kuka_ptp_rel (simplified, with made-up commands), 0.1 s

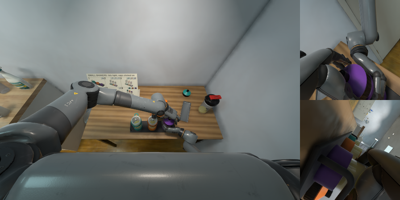R joints -10 20 -32 54 -33 59 -57, 405 -122 872, 92 37 -14, -37 93 1, 31, tips 17 11 122, 25 66 127, 6 52 124, -14 58 119. L joints 62 22 -97 92 79 -31 -28, 380 -137 961, 1 1 -100, 29 96 1, 95, tips 17 9 123, 29 -103 125, 6 -103 125, -13 -40 67. Torso joints 911. Base. Head 0 58. Camera 119 0 1651, 53 0 -85, 0 -100 0

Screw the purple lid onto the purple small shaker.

R: GRIP(16.6)
L: PTP_REL {A1 -4.52, A2 0.72, A3 1.98, A4 1.29, A5 -12.14, A6 -2.00, A7 12.29}
L: GRIP(94.8)
